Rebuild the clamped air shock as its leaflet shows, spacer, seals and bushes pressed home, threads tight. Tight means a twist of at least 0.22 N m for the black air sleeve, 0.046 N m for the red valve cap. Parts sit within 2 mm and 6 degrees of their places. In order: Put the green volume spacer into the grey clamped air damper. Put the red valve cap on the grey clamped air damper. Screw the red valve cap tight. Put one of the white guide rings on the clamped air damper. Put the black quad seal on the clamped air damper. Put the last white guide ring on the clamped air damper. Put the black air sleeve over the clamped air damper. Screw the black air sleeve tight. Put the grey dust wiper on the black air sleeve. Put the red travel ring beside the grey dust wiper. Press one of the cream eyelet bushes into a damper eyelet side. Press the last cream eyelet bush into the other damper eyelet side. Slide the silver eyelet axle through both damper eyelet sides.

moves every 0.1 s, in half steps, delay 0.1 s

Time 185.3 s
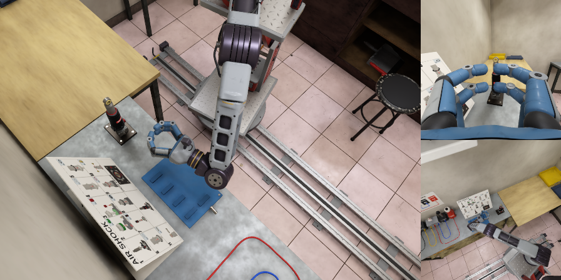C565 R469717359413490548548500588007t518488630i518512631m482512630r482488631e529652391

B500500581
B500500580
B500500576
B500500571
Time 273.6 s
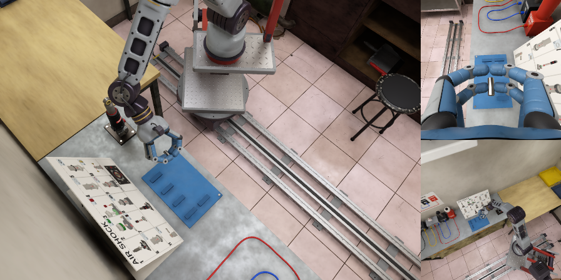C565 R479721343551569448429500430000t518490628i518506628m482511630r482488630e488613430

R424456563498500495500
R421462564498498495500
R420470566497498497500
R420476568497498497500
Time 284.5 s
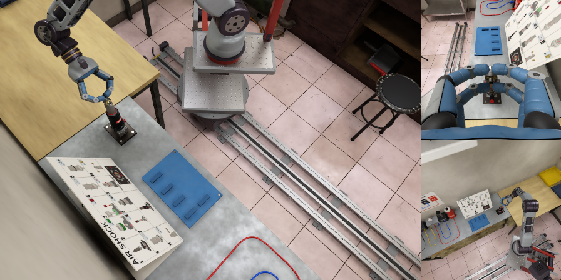C565 R423719391557561444430500429003t518491630i518509631m482510631r482491630e457623453

R494500504t500496500i500504500m500504500r500496500
R490498511t500493500i500507500m500507500r500492500
R483494518t500490501i500510500m500510500r500490500
R479488525t500489501i500511500m500511500r500489500
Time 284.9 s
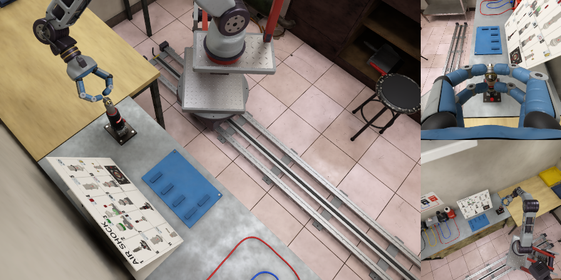C565 R422719393556561444430500429012t518485631i518514631m482514631r482486630e457623453

R476472538t500489500i500512500m500512500r500488500
R474454550t500489500i500512500m500512500r500488500
R477442555t500489502i500512503m500512503r500488503
R477444554t500489508i500512508m500512508r500488508
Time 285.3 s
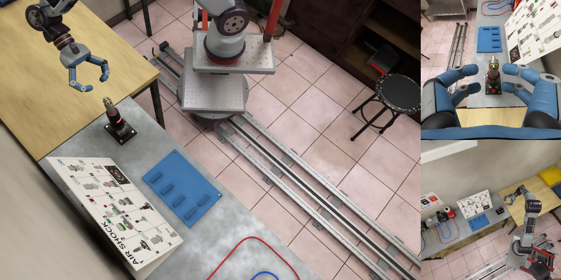C565 R416711403556561444430500429044t518470632i518529631m482530631r482470631e457621459

R481454544t500493506
R487466532
R492482516
R498492506
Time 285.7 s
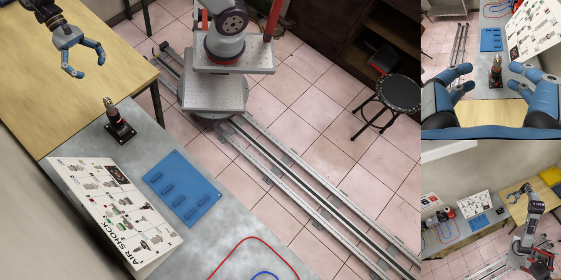C565 R413703410556561444430500429059t518463638i518538638m482538639r482462638e458619463

R500500500
hold
Rt500499501
hold
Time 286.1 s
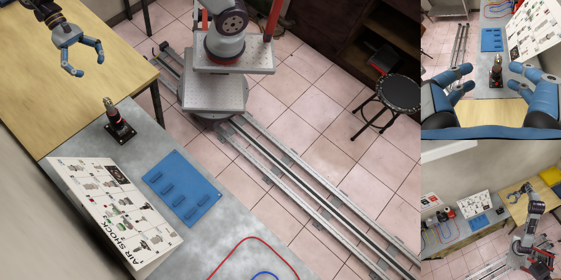C565 R413703410557561444430500429059t518463638i518538639m482538639r482462638e458619463

hold
hold
hold
hold
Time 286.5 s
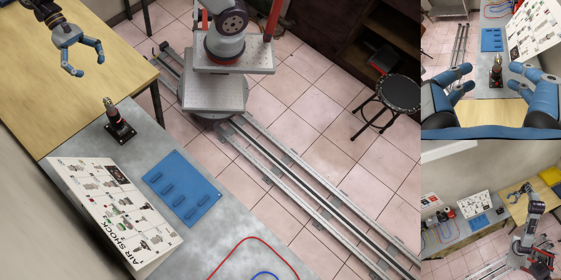C565 R413703410557561444430500429060t518462639i518538639m482538639r482462638e458619463

hold
hold
hold
hold
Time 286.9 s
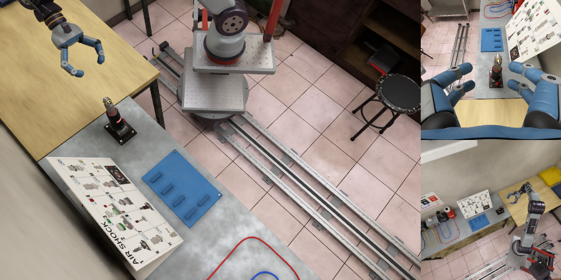C565 R413703410557561444430500429060t518462639i518538639m482538639r482462638e458619463

done
